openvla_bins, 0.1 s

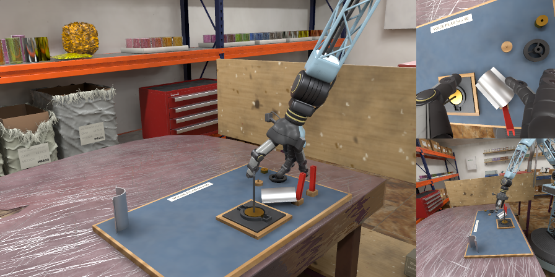R 183 99 1104, -34 85 41, 82 6 57, 96, tips 0 -66 176, 30 121 161, 0 54 178, -30 125 157. Base. Camera 523, -3 -96 -29

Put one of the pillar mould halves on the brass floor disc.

127 128 128 125 132 126 130 128 130 128 128 128 128 128 125 128 128 128 128 128 128 128
